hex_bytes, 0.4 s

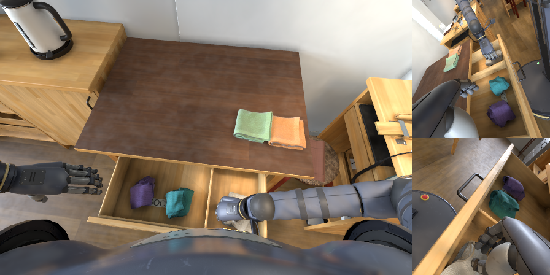R 84 773 84, 17 99 -3, -98 17 13, 14, tips 15 32 125, 21 61 126, 4 61 126, -12 62 121, -27 63 110. L -350 534 115, 0 100 0, -98 0 -18, 96, tips 15 22 118, 21 -115 119, 4 -115 120, -12 -116 116, -28 -113 96. Base. Head 0 62. Camera 1497, 0 88 47, 100 0 0

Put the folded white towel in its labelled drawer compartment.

8037D38B8800800800DB8800800800800800800800800800800800800800800800800800800800800800000800800800800800800800800800800800800800800800800800800800800
